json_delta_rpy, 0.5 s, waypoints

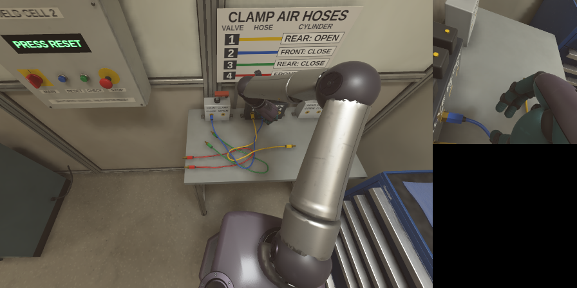R 603 96 116, 23 7 -97, 0 -100 -7, 24, tips 16 27 124, 24 66 125, 6 67 125, -10 40 66, -21 39 60. Base. Camera 10 172 762, 52 13 -84, 25 -97 0

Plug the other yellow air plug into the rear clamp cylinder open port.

{"arm": {"position": {"x": -42.5, "y": -65.4, "z": -16.0}, "rotation": {"roll": 10.4, "pitch": -4.1, "yaw": -37.4}, "grip": 0.26, "thumb": {"thumb_x": -0.1, "thumb_y": 0.2, "thumb_z": 0.0}, "index": {"index_x": 0.0, "index_y": -0.1, "index_z": 0.0}, "middle": {"middle_x": 0.0, "middle_y": 0.1, "middle_z": 0.0}, "ring": {"ring_x": -0.1, "ring_y": 0.2, "ring_z": 0.7}, "little": {"little_x": 0.3, "little_y": 0.0, "little_z": 0.2}}, "base": {"forward": 0.2, "left": 0.0, "turn_left": 0.0}}
